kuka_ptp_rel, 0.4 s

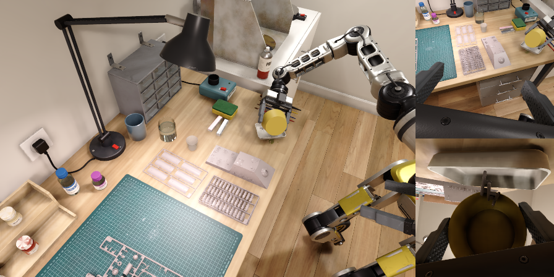R joints 66 107 -98 100 -9 60 45, 322 -406 66, 47 79 -40, -88 35 -32, 92. L joints 76 47 -33 136 -90 75 13, 349 55 321, 43 -75 -50, -90 -38 -21, 110. Torso joints 272. Camera 765 215 819, -19 -62 -76, -96 28 1

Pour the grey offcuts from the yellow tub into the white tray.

R: PTP_REL {A1 -0.05, A2 -0.06, A3 -0.04, A4 -0.10, A5 0.06, A6 0.04, A7 -0.11}
R: GRIP(87.7)
